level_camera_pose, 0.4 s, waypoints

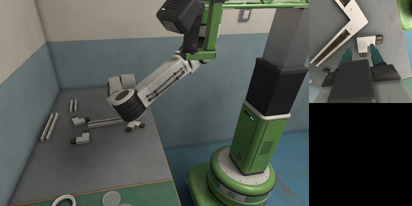R -133 658 919, -1 100 1, 97 1 -22, 57. Base. Camera 718, 0 52 85, 100 0 0
R467664480499600501597501478057 B500500500

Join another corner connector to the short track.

R467664474500600500595500469056
